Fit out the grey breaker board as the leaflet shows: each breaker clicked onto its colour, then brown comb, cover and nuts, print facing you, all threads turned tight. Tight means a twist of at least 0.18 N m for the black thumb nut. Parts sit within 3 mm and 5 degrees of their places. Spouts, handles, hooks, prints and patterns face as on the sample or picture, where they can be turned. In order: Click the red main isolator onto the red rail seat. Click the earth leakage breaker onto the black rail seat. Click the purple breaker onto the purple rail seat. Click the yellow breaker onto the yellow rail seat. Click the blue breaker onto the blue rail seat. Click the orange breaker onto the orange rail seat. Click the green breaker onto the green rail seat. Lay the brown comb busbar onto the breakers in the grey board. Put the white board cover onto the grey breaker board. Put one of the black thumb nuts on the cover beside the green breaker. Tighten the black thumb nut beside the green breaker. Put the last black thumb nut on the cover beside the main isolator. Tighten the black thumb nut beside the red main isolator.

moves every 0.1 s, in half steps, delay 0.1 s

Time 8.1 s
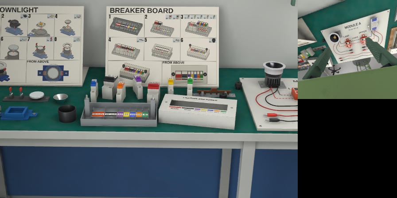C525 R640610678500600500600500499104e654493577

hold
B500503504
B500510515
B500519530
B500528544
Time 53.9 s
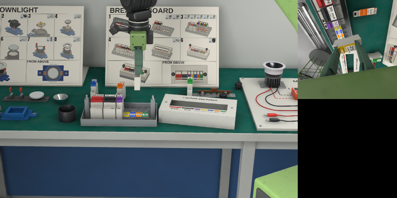C525 R492651615500600500500500600044e538500556

R464528460
R481548479
R493560493
R499560501
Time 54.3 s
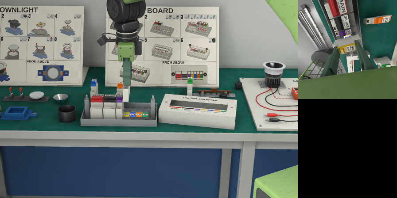C525 R485658608500600500501500600044e531503552

R500548503
R500528500
R500514500
hold
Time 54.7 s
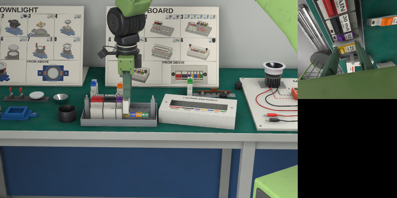C525 R485667608500600500501500600044e528509556

hold
hold
R500508500
R500516500
R499522501
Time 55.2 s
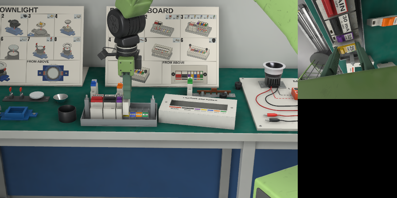C525 R485669608500600500501500600044e527510557

R500520500
R500520500
R500520500
R500522500
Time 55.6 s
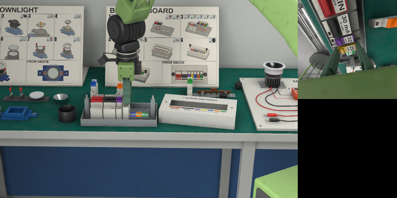C525 R485673608500600500501500600044e526513558

R500524500
R500532500
R500542500
R500544500
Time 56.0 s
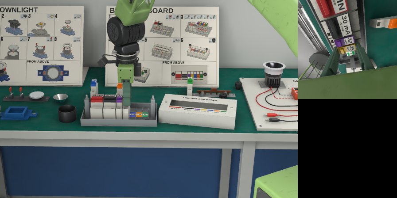C525 R485674608500600500501500600044e525515559

R500542500
R500526500
R501508501
R501504501
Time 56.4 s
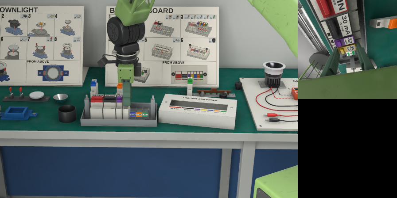C525 R485674608500600500501500600044e525515559

hold
R500504500
hold
R500504500500500500511
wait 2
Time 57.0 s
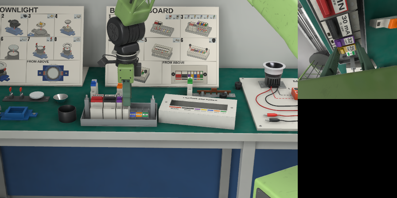C525 R485674608500600500501500600048e525515559

R500496500
R500494500
R500484500
R499468501
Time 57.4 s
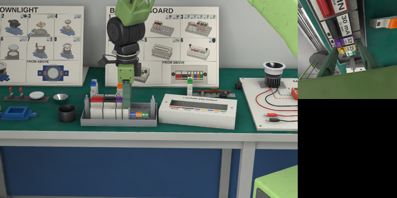C525 R485674608500600500501500600055e526514559

R493448510
R483438520500498500500
R464442540
R443454562
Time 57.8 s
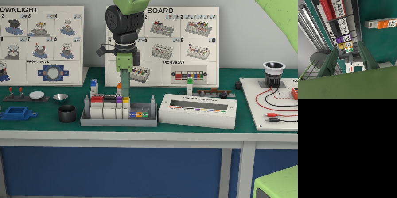C525 R483664610500600500500500600055e528509556

R431476578
R427492582500498500500
R427504582
R428516581
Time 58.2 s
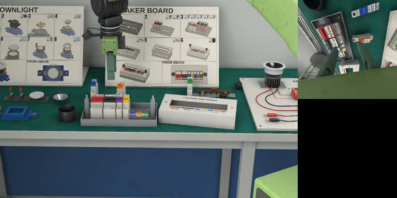C525 R469657626500600500499500600055e524517559

R439524569
R452532556501498501500
R470534535
R485536516
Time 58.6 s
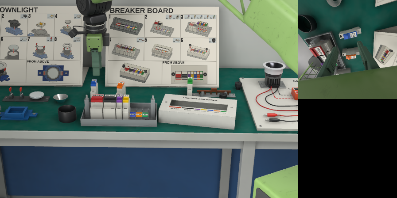C525 R456662641500600500498500600055e518535567

R494524506
R499512501
hold
hold
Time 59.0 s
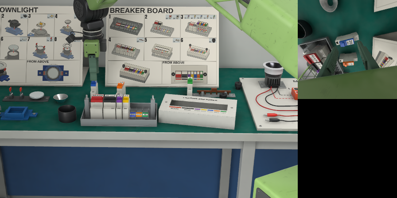C525 R454667643500600500498500600055e516540568

hold
R500514500
R500526500499500499500
R500536500
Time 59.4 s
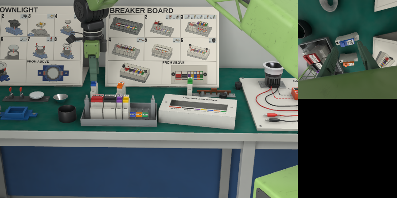C525 R454668643500600500498500600055e516541569

R500534500
R501526499
R500518500
hold
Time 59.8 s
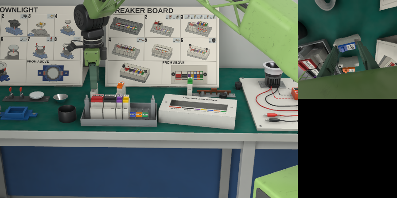C525 R454675643500600500498500600055e515545570

hold
hold
R501500499500500500478
hold
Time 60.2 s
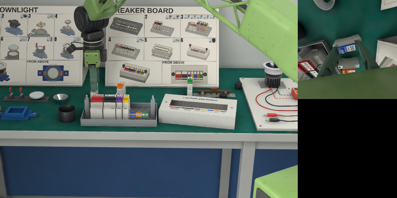C525 R454676643500600500498500600055e515546570

R500500500
hold
hold
hold
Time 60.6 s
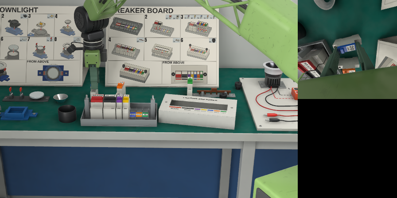C525 R454676643500600500498500600044e515546570

R500498500
R500484500
R501466499
R508450491
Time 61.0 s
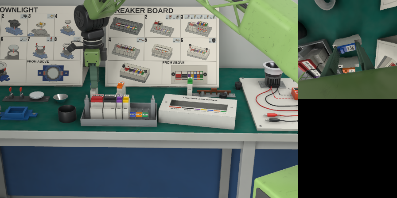C525 R454674643500600500498500600044e515545570

R518440481
R537434464
R555438448500502500500
R568446435
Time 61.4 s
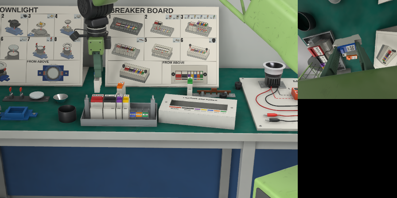C525 R460661637500600500498500600044e519532566

R572454431
R575464428499502499500
R576472426
R573484429
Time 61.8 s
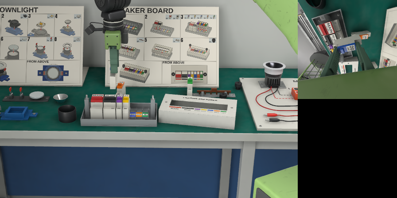C525 R476652622500600500500500600044e528511558

R568496435
R553514451500502500500
R535530467
R517550483
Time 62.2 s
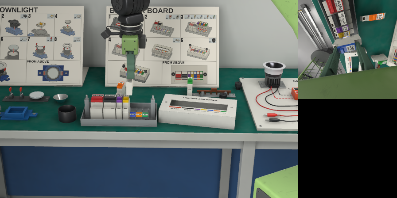C525 R489653609500600501501499600044e534500552

R506562494
R500558500
R500546500
R497528500
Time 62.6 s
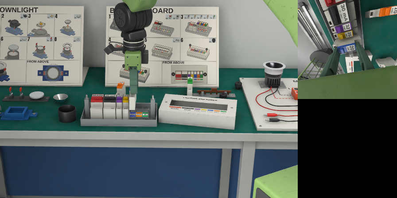C525 R490665608500600500501500600044e532505556

R499514501
hold
R500500500
hold
hold
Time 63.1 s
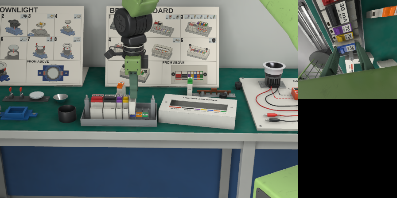C525 R490668608500600500501500600044e530508557

R500508500
R500518500
R500522500
R500520500
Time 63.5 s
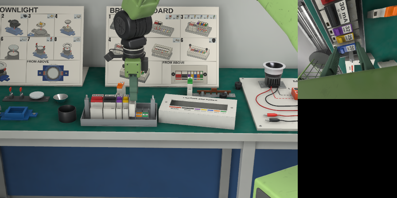C525 R490670608500600500501500600044e530510558

R500518500
R500520500
R500522500
R500524500
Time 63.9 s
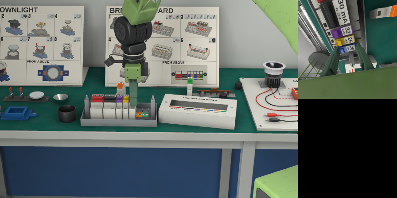C525 R490674608500600500501500600044e528513559

R500534500
R500542500
R500546500
R500542500
R500526500
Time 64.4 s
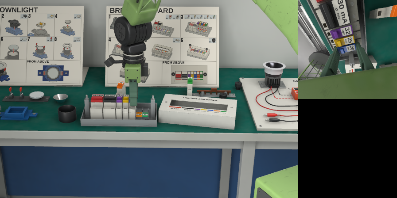C525 R490674608500600500501500600044e528514560

R500510500
R500506500
hold
hold
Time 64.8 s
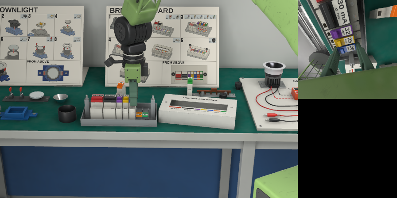C525 R490674608500600500501500600044e528513560

R500504500501500501511
hold
R500502500
R500494500
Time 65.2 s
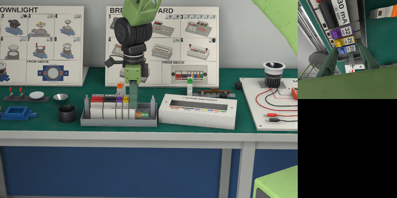C525 R490675608500600500501500600055e528513560

R500482500
R499468501
R496448507
R492434520500502500500
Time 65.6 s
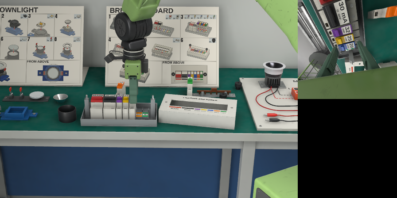C525 R490670608500600500501500600055e529511559

R483438547500506500500
R473456571499510499500
R464480590499510499500
R461500596500512500500
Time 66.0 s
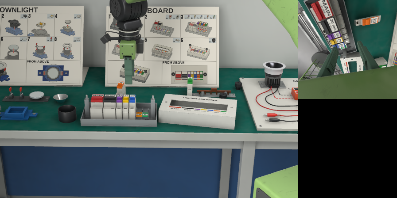C525 R485658620500600500506500600055e532507558

R465520588500512500500
R472534570500508500500
R481538543501504501500
R492538520501502501500
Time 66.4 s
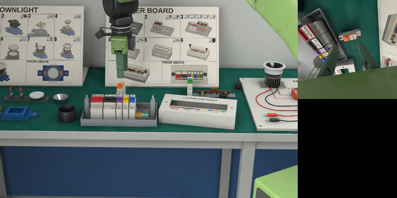C525 R478662637500600499513501599055e530521567

R499526507
R499514501
hold
hold
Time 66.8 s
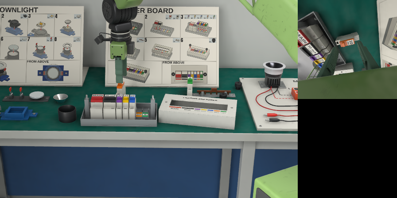C525 R478667638500600500513500599055e528526569

hold
R501512499
R500526500
R500536500
R500534500
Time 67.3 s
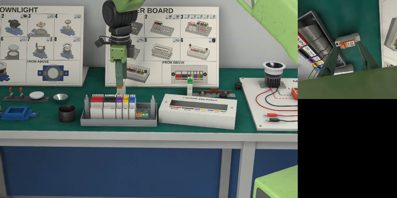C525 R478671638500600500513500599055e528528570

R500526500
R500518500
hold
R500502500
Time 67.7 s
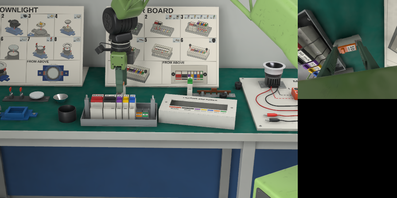C525 R478676638500600500513500599055e527532572

hold
hold
R500500500500500500478
hold
hold
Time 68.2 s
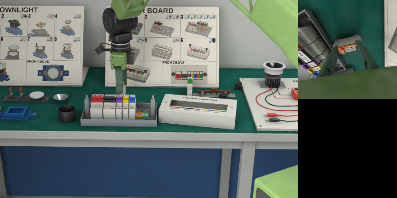C525 R478676638500600500513500599052e527532572

hold
hold
hold
R500492500
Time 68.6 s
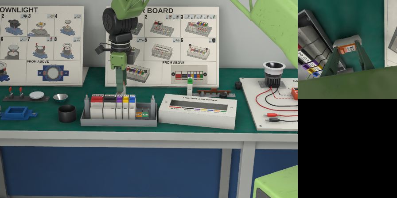C525 R478676638500600500513500599044e527532572

R500476500
R503456494
R508438486500498500500
R518428470500496500500
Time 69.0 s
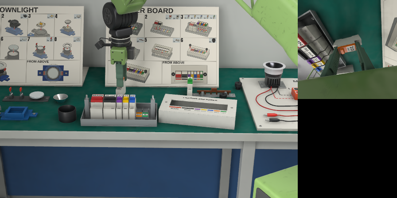C525 R478670637500600500513500599044e528528570

R531428447500494500500
R541436428500492500500
R546444420500490500500
R546460420499490499500
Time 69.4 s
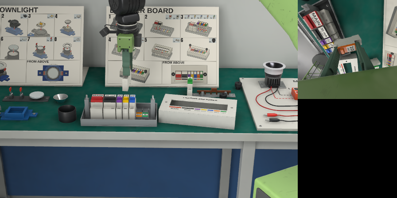C525 R485655625499600501508500600044e533511562

R544476423499490499500
R535498434499492499500
R526518453499494499500
R516542474
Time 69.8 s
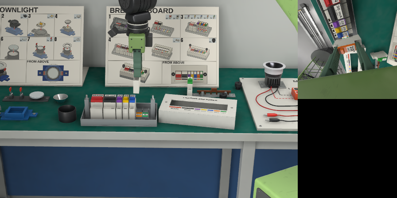C525 R494652610500600500501500600044e537498553

R507560490
R501564499
R499554501
R500534500
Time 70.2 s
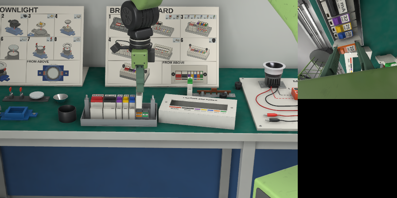C525 R495664608500600500500500600044e535503556

R500518500
R500508500
R500502500
hold
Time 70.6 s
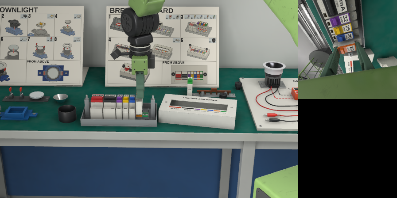C525 R495668608500600500501500600044e533507558

hold
R499508501
R497516500
R497522500
R500520500
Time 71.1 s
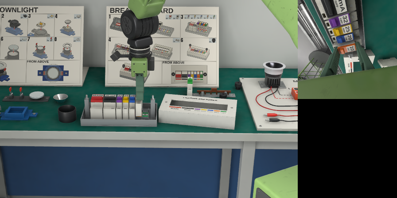C525 R495670608500600500501500600044e532508559

R501520501
R500518500
R500522500
R500524500
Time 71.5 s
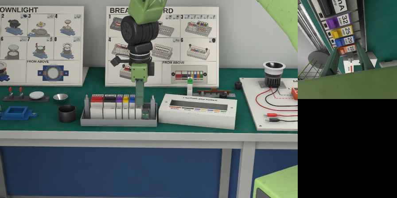C525 R495674608500600500500500600044e531511561

R500532500
R500540500
R500544500
R500540500
R500524500
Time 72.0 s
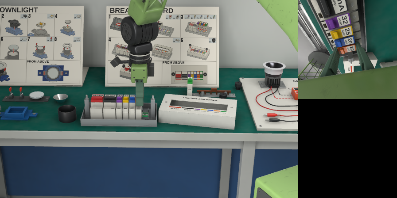C525 R495674608500600499500501600044e531512561

R500508500
R500504500
hold
hold
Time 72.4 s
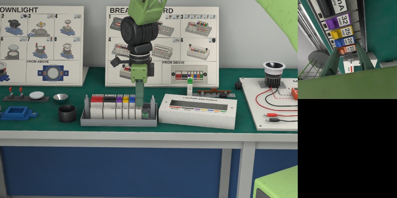C525 R495674608500600499500501600044e531512561

R500502500503500500511
hold
R500500500
R500496500500500500500
R500486500
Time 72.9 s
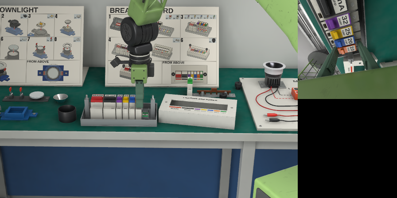C525 R495674608500600500501500600055e531512561

R501474501
R503460503
R507452507
R525454524
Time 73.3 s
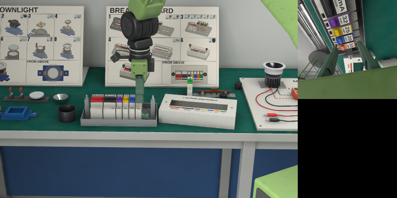C525 R495669608500600500500500600055e533508559

R543460541
R561470558500502500500
R569480566500504500500
R575490572
